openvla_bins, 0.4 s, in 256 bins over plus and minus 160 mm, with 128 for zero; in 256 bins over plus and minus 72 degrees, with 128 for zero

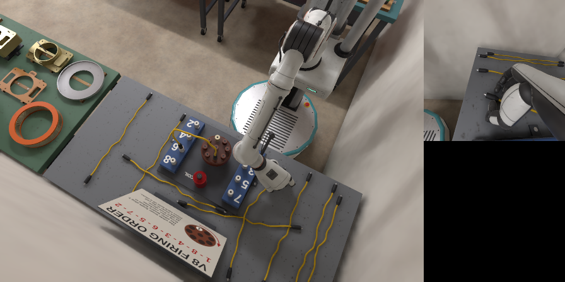R 307 143 1152, 31 9 95, 66 70 -28, 13, tips 25 42 154, 25 91 157, 9 62 105, -14 57 94, -30 55 85. Base. Camera 1129, -1 -37 -93

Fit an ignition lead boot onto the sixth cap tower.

128 131 134 128 128 128 23 128 129 128 128 127 128 128 128 128 128 128 128 128 128 128 128 128 128
